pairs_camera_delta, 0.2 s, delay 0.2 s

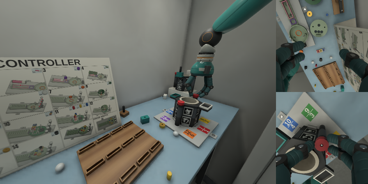R 281 7 445, -1 94 34, 99 6 -11, 22, tips 0 -22 145, 12 17 146, -12 18 146. L -380 -19 43, 0 94 34, -28 -33 90, 62, tips 0 40 145, 12 -39 146, -12 -39 146. Base. Head -46 20. Camera 289, 0 -94 -34

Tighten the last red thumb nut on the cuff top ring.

R: position x=+0 y=+0 z=-1 rotation rx=+0.7 ry=-45.2 rz=-16.3 grip=+11 thumb thumb_x=+0 thumb_y=-4 thumb_z=+0 index index_x=+0 index_y=+7 index_z=+0 middle middle_x=+0 middle_y=+6 middle_z=+0 | L: position x=+0 y=+0 z=+0 grip=+1 thumb thumb_x=+0 thumb_y=+1 thumb_z=+0 index index_x=+0 index_y=+0 index_z=+0 middle middle_x=+0 middle_y=+0 middle_z=+0 | base forward=+0 left=+0 turn_left=+0.0
